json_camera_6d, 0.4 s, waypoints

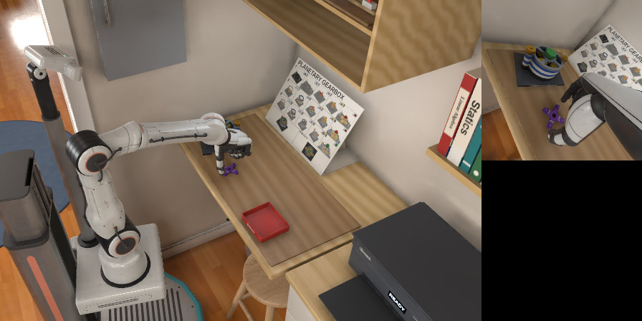R -42 6 1786, 0 75 66, 52 -57 64, 54, tips 21 14 177, 21 116 178, 9 62 106, -14 57 94, -30 56 84. Base. Camera 1245, 1 -75 -67
{"arm": {"position": [-0.042, 0.006, 1.786], "rotation": [-0.854, -0.347, 0.387, 0.520, -0.566, 0.639], "gripper": 0.054, "thumb": [0.021, 0.014, 0.177], "index": [0.021, 0.116, 0.178], "middle": [0.009, 0.062, 0.106], "ring": [-0.014, 0.057, 0.094], "little": [-0.030, 0.056, 0.084]}, "base": [0.000, 0.000, 0.000]}

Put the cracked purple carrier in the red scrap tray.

{"arm": {"position": [-0.043, 0.009, 1.789], "rotation": [-0.854, -0.347, 0.388, 0.520, -0.570, 0.636], "gripper": 0.049, "thumb": [0.021, 0.017, 0.177], "index": [0.021, 0.115, 0.178], "middle": [0.009, 0.062, 0.106], "ring": [-0.014, 0.058, 0.094], "little": [-0.030, 0.056, 0.085]}, "base": [0.000, 0.000, 0.000]}
